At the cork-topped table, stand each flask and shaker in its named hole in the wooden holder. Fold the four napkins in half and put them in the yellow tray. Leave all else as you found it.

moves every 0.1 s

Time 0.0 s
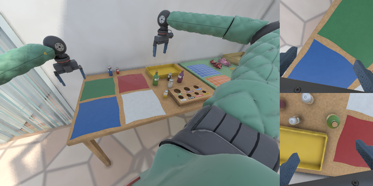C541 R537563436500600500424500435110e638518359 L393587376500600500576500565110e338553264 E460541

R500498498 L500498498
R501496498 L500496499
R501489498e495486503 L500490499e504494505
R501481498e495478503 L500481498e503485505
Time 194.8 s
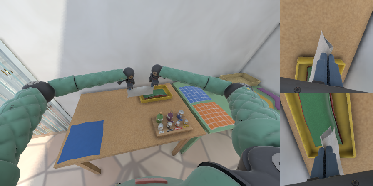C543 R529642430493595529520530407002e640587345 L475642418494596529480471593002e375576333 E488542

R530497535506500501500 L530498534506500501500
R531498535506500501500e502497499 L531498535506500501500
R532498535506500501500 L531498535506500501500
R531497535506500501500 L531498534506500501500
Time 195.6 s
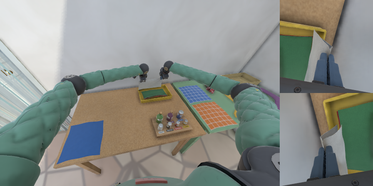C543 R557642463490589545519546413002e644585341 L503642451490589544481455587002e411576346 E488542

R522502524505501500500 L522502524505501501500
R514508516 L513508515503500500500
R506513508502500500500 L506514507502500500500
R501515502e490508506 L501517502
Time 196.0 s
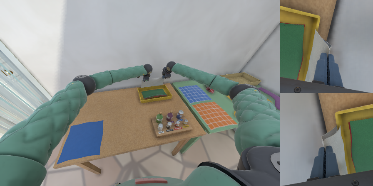C543 R564646472490587549518550415002e643587341 L509646459489587548482450585002e421578348 E488542

R499514499 L500515499
R499510498 L499510498
R500506498 L499506498
R500502499 L500502499
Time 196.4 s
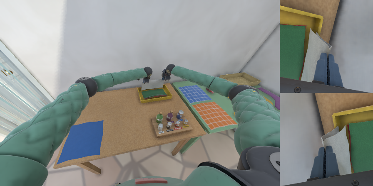C543 R564651472489586549518550416002e643588341 L510652460489587549482450585002e423581347 E488542

hold
hold
L499498498
hold
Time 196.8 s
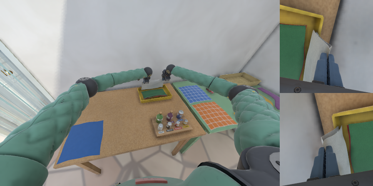C543 R564652472489586549518550415002e643588341 L510652460489587549482450585002e423581347 E488542

hold
R498497498 L498498498
L498498497
R498497498
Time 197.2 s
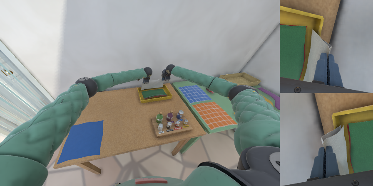C543 R564652472489586549518550415002e643588341 L509652459489587549482450585002e423581347 E488542

hold
hold
L499498499
hold
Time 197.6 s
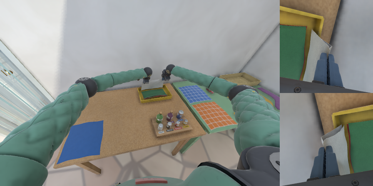C543 R564651472489586549518550415002e643588341 L509652459489587549482450585002e423581347 E488542

hold
hold
hold
hold
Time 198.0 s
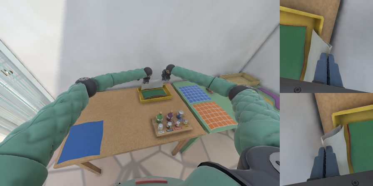C543 R564651472489586549518550415002e643588341 L509652459489587549482450585002e423581347 E488542

hold
hold
hold
hold
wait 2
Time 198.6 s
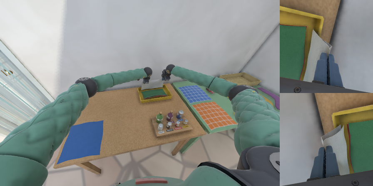C543 R564651472489586549518550415002e643588341 L509652459489587549482450585002e423581347 E488542

R499499498 L499500498
R500502497 L499502497
R500505496 L499505496501500499500
R501508495 L499507494
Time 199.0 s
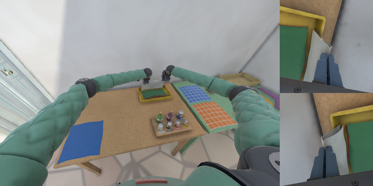C543 R564654471489586549518550415002e643589340 L509655459490586549482450585002e422582347 E488542

R501509492501500500500 L500508491502499500500
R501509489502500501500 L501508488
R502508487503500501500 L502508487502500501500
R503508487 L502508487503500501500
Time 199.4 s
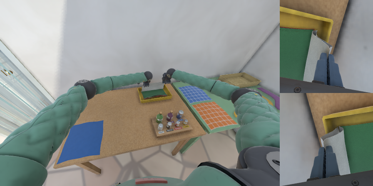C543 R565659466489585551518553417002e646591337 L510659454489585552482447583002e420584346 E488542

R502508487502500500500 L502508486503500500500
R501508486502500500500 L502508487502500500500
R501509486502500501500 L502509487502500500500
R502509487503500501500 L502509487
